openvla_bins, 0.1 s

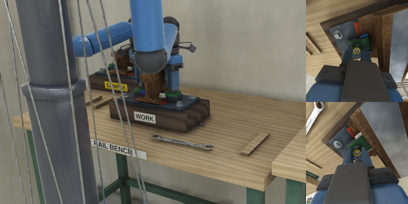R 75 -63 1634, 8 94 33, -46 -26 85, 28. L -45 -84 1717, 7 94 33, 48 26 -84, 28. Base. Camera 631, -8 -94 -33

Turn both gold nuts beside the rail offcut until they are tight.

128 128 128 125 94 116 33 128 128 128 125 95 116 33 128 128 128
